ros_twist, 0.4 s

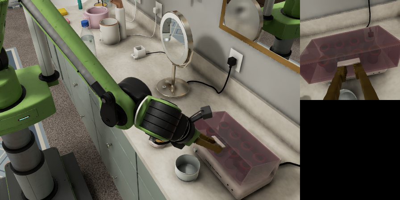R 700 552 144, 0 70 -71, 100 0 0, 14. Camera 1092 135 758, -68 36 -63, 48 88 -1

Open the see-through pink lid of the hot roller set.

twist: {linear: {x: 0.000, y: 0.084, z: 0.166}, angular: {x: -0.07, y: 0.00, z: 0.00}}
gripper: {position: 0.014}
